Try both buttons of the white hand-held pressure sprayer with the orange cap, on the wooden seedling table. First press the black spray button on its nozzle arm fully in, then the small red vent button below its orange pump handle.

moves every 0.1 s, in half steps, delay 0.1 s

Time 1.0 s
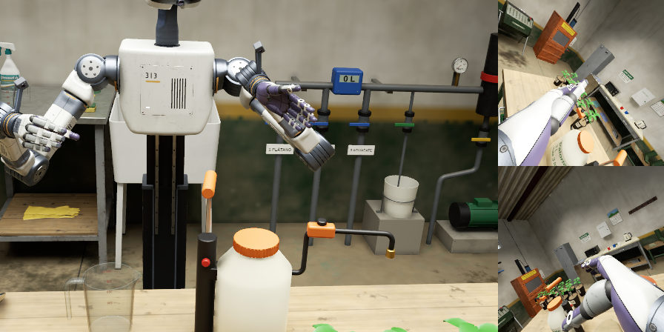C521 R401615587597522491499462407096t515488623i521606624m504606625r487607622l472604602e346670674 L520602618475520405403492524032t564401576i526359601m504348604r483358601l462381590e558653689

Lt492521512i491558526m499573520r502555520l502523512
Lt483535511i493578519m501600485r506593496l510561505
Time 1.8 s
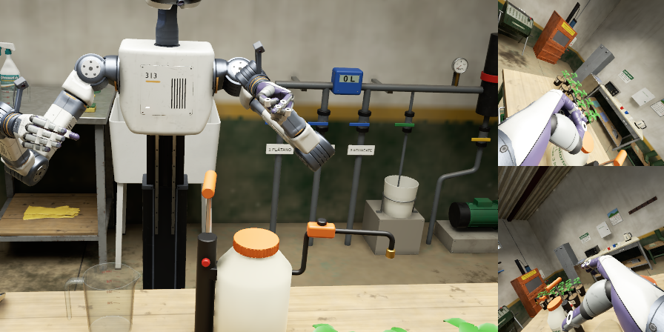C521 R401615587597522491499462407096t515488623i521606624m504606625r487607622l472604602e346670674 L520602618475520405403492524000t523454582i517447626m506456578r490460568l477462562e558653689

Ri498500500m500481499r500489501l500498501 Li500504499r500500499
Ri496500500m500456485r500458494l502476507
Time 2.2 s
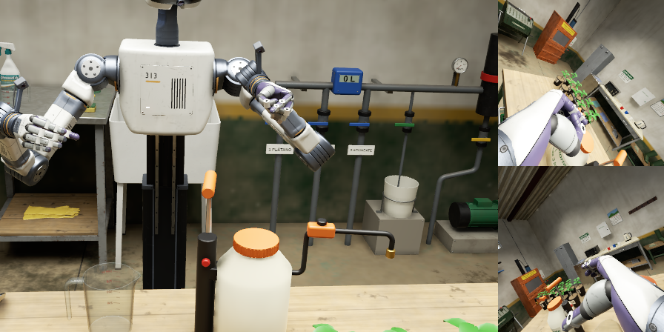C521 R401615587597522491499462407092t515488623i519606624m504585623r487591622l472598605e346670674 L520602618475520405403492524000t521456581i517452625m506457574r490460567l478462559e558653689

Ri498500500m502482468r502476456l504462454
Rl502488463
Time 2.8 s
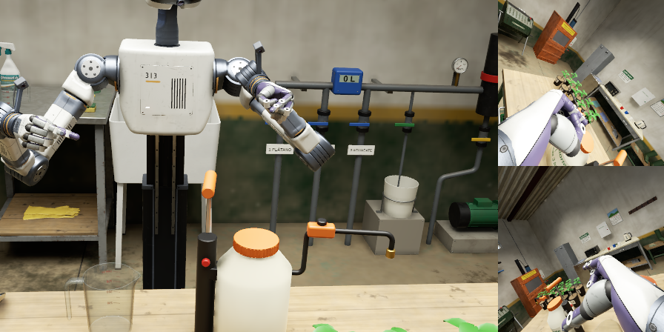C521 R401615587597522491499462407072t515488623i516605624m506544576r490540569l478538561e346670674 L520602618475520405403492524000t521456581i517452625m506457574r490460567l478462559e558653689

R553528462512502510500 L530508436513510464500
R572536449515502511500 L542512417516512455500e535464521
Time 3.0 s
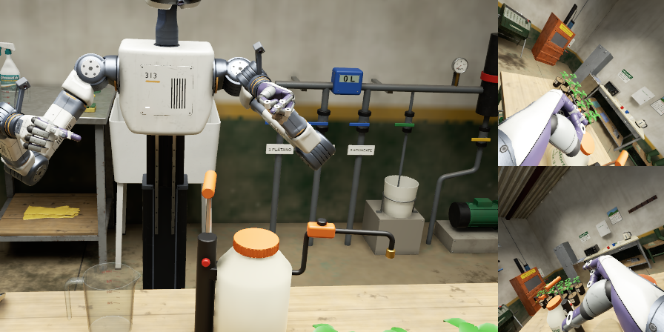C521 R403616585597524491500464407072t515488623i516605624m506544575r490540567l479539560e346670672 L521603615474523406403497526000t521456581i517452625m506457574r490460567l478462559e560652690

R582540443517504513500 L546514403518514449500e533458514
R584542444517504513500 L547516401518516447500e529458509
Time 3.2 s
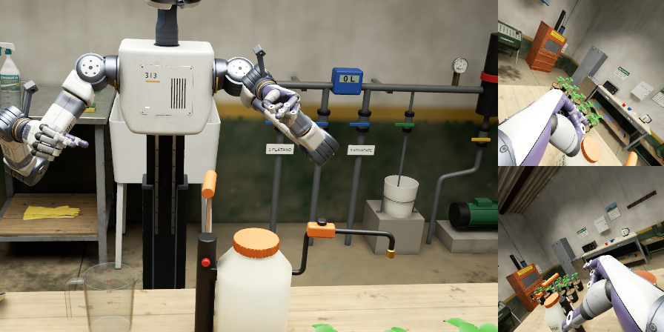C521 R410620581596528492501469405072t515488623i516605624m506544574r490540567l479539560e348668669 L524604607475532409405509529000t521456581i517452625m506457574r490460567l478462559e562649692

R583544446516504515500 L544518403516516446500e518464497
R581544447517502513500 L541520406516516446500e513466491
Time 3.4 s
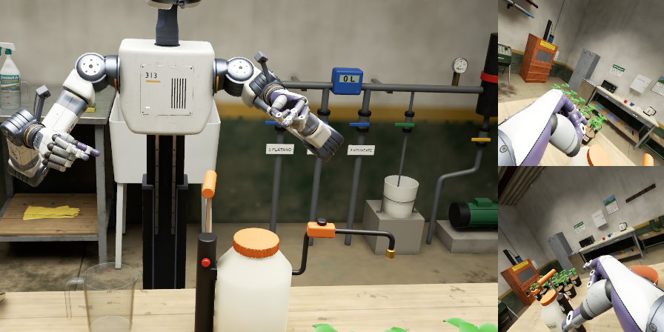C521 R418624575594532492501474403072t515488623i516605624m506544574r490540567l479539560e352667664 L529606598477541412409524535000t521456581i517452625m506457574r490460567l478462559e565644692

R583546448517502513500 L541524406516516446500
R585546448517504513500e561482456 L540526408519516445500
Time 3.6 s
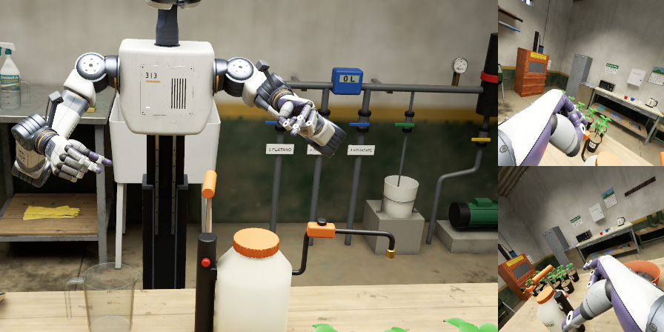C521 R426628570593537494502479402072t515488623i516605624m506544574r490540567l479539560e356665660 L533608589480550416417537541000t521456581i517452625m506457574r490460567l478462559e567641692

R586546451516504515500e565480459 L537534413519516445500
R587548455516504515500e567478460 L533538418516516446500
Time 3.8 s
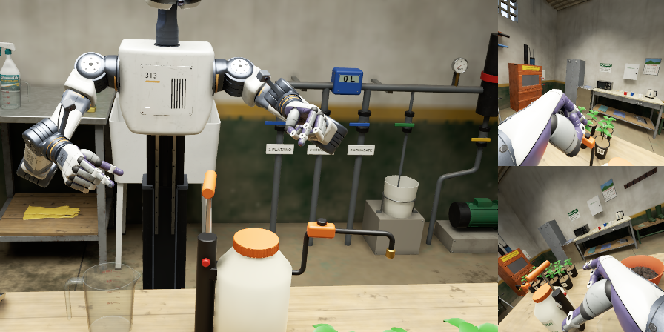C521 R433633565591541495502485401072t515488623i516605624m506544574r490540567l479539560e362663655 L537611580485558420427548548000t521456581i517452625m506457574r490460567l478462559e567638690

R586550459516504515500e564474463 L529544425516516446500
R585552461516504515500e567474466 L525548430516514446500
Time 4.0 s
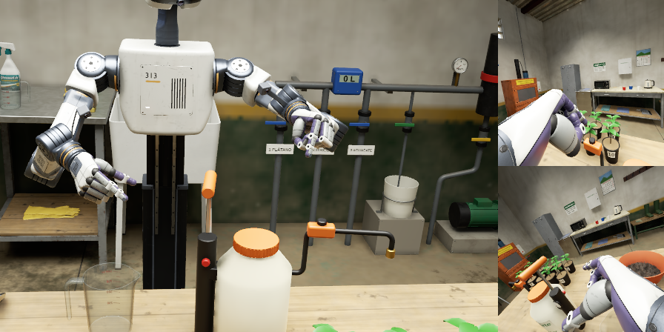C521 R442637561589546497501491400072t515488623i516605624m506544574r490540567l479539560e368661651 L540615572492565424439557555000t521456581i517452625m506457574r490460567l478462559e566636687

R584550465516502515500e557464465 L519550439516514446500
R580550470517502513500e542456465 L514554448515514450500
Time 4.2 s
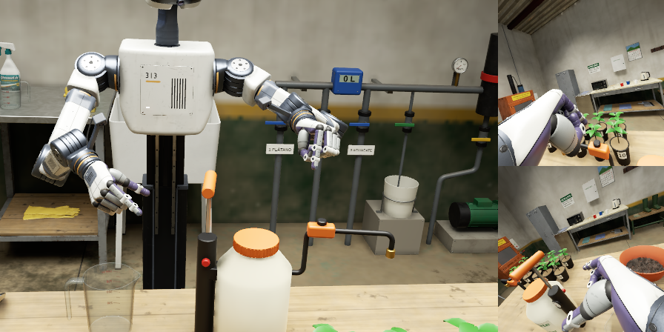C521 R450643557587550499501496400072t515488623i516605624m506544574r490540567l479539560e375658648 L543619566500569428452563561000t521456581i517452625m506457574r490460567l478462559e565634685

R567542479513504512500e524454468 L510550461513512458500
R553534485510504509500e518462476 L506544475510510466500
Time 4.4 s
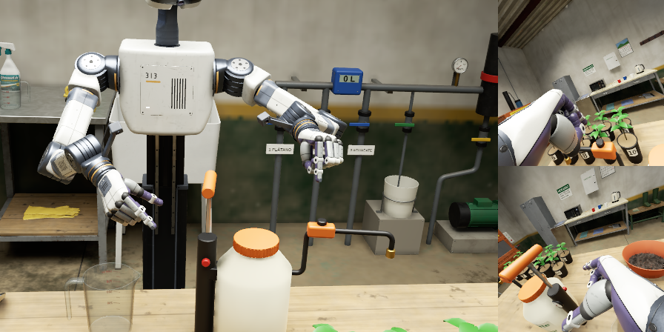C521 R458648554584554502501502400072t515488623i516605624m506544574r490540567l479539560e379654644 L545624561509572432466567566000t521456581i517452625m506457574r490460567l478462559e564633682

R531522493506502506500e509474484 L502528486506506479500
hold
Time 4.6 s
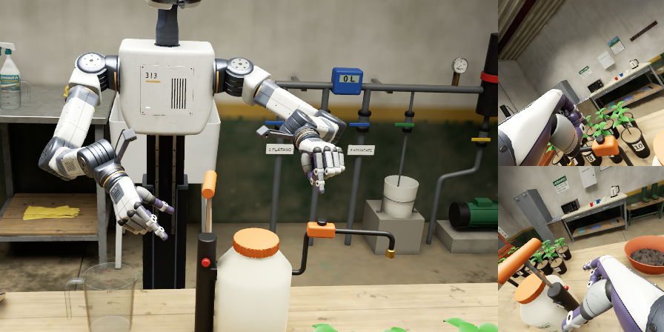C521 R463651552582557503499506400072t515488623i516605624m506544574r490540567l479539560e381650642 L546629558516573434476568570000t521456581i517452625m506457574r490460567l478462559e564633681

L498502499501500498500
R498500499
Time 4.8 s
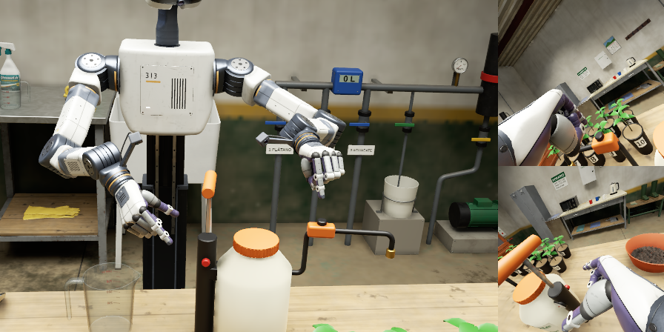C521 R465653552582558503499507400072t515488623i516605624m506544574r490540567l479539560e382649641 L546631557518574435480568571000t521456581i517452625m506457574r490460567l478462559e563633681

hold
R502502499t500506502i500494502 L501506498
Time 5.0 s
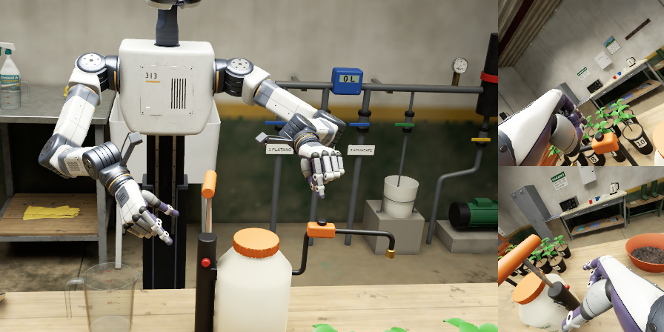C521 R465653552582558503499507400072t515488623i516605624m506544574r490540567l479539560e382649641 L546630557518574435480568571000t521456581i517452625m506457574r490460567l478462559e563633681

R509506498501500502500t500512501i500489501 L501524490
R518512497503500503500t500511501 L503540484501502498500
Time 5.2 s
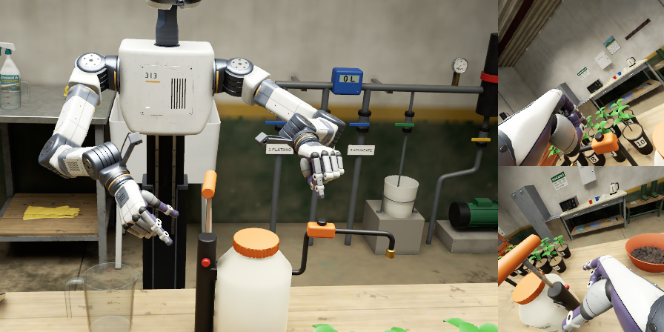C521 R465653552582558503499507400071t515489623i516604624m506544574r490540567l479539560e382649641 L546631557518573435480568571000t521456581i517452625m506457574r490460567l478462559e563633681

R525518495505502504500t500510502i500491502m500500499r500500498l500501499 L504548480
R531522495506502506500t500502500i500499500m501500500r500500499 L505542483
